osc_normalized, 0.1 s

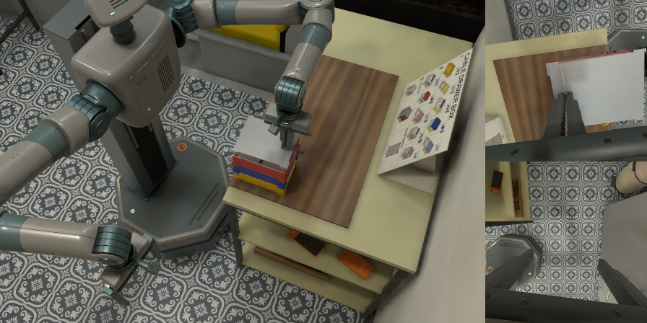R 442 -511 260, 0 0 -100, 0 -100 0, 128. L 559 58 210, 1 0 -100, -99 -16 -1, 5. Base. Camera 881 -627 1439, -29 40 -87, 85 52 -4

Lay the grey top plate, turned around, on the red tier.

[0.000, 0.000, 0.000, 0.000, 0.000, 0.000, -1.00, 0.000, 0.000, 0.000, 0.000, 0.000, 0.000, 1.00, 0.000, 0.000, 0.000]
